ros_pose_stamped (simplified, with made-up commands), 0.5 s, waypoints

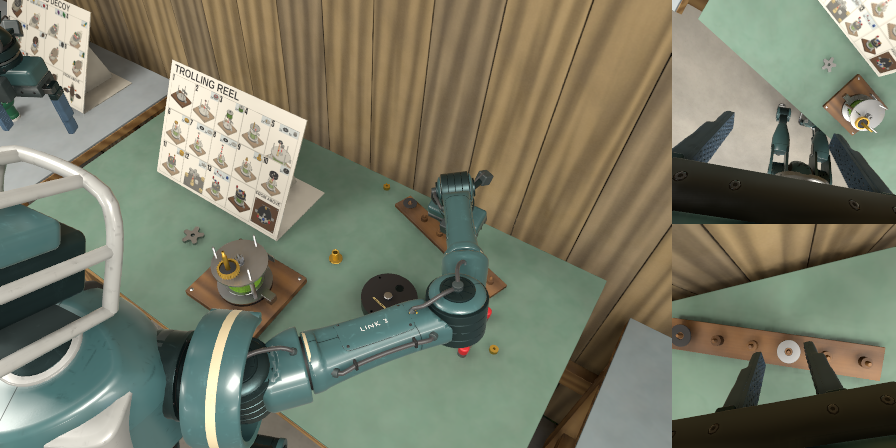R 539 -562 74, 29 -17 -94, -49 -87 1, 46. L 438 208 415, 0 0 -100, 0 -100 0, 110. Base. Camera -223 -403 990, 64 9 -77, 11 -99 -3
right_pose: {position: {x: 0.5387, y: -0.5624, z: 0.0737}, orientation: {x: 0.953, y: -0.249, z: 0.166, w: 0.047}}
right_gripper: {position: 0.0459}
left_pose: {position: {x: 0.4382, y: 0.2080, z: 0.4148}, orientation: {x: 1.000, y: 0.001, z: -0.002, w: 0.001}}
left_gripper: {position: 0.1100}
base: {forward: 0.0000, left: 0.0000, turn_left: 0.000}

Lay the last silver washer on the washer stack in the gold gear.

right_pose: {position: {x: 0.5386, y: -0.5643, z: 0.0290}, orientation: {x: 0.953, y: -0.248, z: 0.168, w: 0.047}}
left_pose: {position: {x: 0.4380, y: 0.2083, z: 0.4150}, orientation: {x: 1.000, y: 0.001, z: -0.003, w: 0.001}}
base: {forward: 0.0001, left: -0.0001, turn_left: 0.000}
